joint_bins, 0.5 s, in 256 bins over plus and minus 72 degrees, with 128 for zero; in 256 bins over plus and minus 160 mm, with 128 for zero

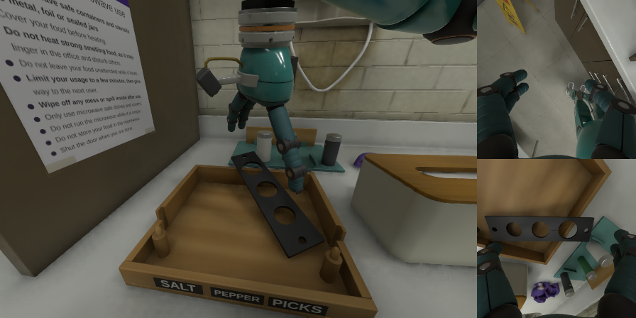R joints 73 67 -56 131 77 -102 87, 381 -225 972, 20 -17 -97, 97 -14 22, 126, tips 0 -91 135, 12 90 137, -12 90 137. L joints 59 126 -34 135 -67 75 -42, 301 379 1113, 26 7 -96, 18 -98 -2, 90, tips 0 54 145, 12 -53 146, -12 -53 147. Torso joints 483. Base. Head -34 24. Camera 185 -52 1073, 76 -51 -41, -56 -83 0

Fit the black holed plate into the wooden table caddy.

123 126 124 125 121 131 131 254 128 128 128 128 128 128 128 128 128 128 128 128 128 128 128 128 182 128 128 128 128 128 128 128 128 128 128 128 128 128 128 128
